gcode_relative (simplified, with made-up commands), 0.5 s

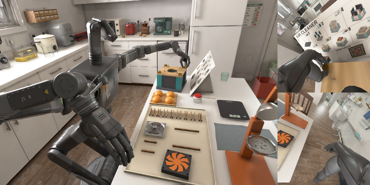R 274 -455 1068, 0 0 -100, 94 -35 0, 96, tips 15 -12 123, 21 106 124, 4 106 125, -13 107 122, -28 104 102. L 516 689 916, 0 0 -100, -96 -26 0, 17, tips 16 -31 124, 23 -65 125, 4 -61 124, -10 -43 56, -22 -42 50. Base. Camera 444 -799 1452, -21 86 -47, 98 20 -6

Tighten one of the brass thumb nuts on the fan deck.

T2 G91 G1 X-1.1 Y0.3 Z-0.9 A0.2 B-0.2 C0.8 S2.2
T2 M100 (thumb) -0.5 1.0 1.0
T2 M100 (index) -0.5 0.9 -1.0
